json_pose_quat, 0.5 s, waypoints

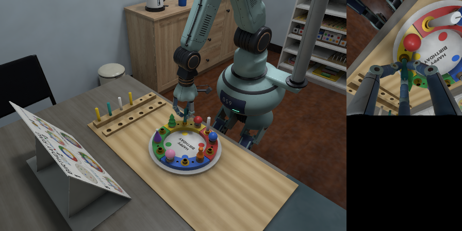R 338 -34 96, 0 0 -100, 96 29 0, 11, tips 0 -13 146, 13 7 146, -10 6 147. Base. Camera 934 518 744, -54 -56 -63, -72 69 0
{"arm": {"position": [0.338, -0.034, 0.096], "rotation": [0.000, -0.594, -0.804, -0.001], "gripper": 0.011, "thumb": [0.000, -0.013, 0.146], "index": [0.013, 0.007, 0.146], "middle": [-0.010, 0.006, 0.147]}, "base": [0.000, 0.000, 0.000]}

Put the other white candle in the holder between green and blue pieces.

{"arm": {"gripper": 0.021, "thumb": [0.000, -0.018, 0.146], "index": [0.016, 0.009, 0.146], "middle": [-0.017, 0.010, 0.146]}}
